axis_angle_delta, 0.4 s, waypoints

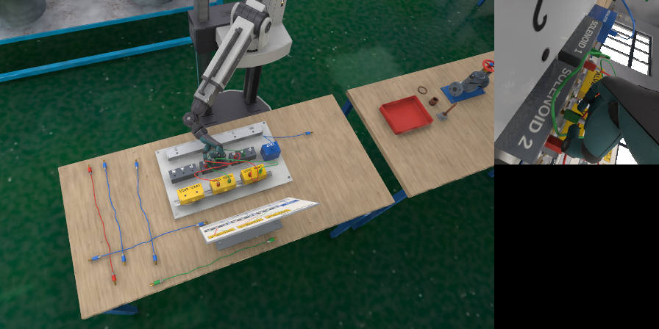R 555 -352 885, 89 -32 -34, 34 94 1, 9, tips 17 28 104, 18 68 106, 6 36 87, -8 31 78, -18 32 71. Base. Camera 1194 -564 2276, -38 23 -90, 36 93 9

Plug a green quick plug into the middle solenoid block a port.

position: 0.3 -0.2 -0.3; rotation: -0.18 0.80 -0.58 0.1; gripper: 0.8; thumb: 0.0 0.2 0.0; index: 0.0 -0.2 -0.1; middle: 0.0 0.0 0.0; ring: 0.0 0.0 -0.1; little: 0.0 0.0 0.0
base: 0.0 0.0 0.0
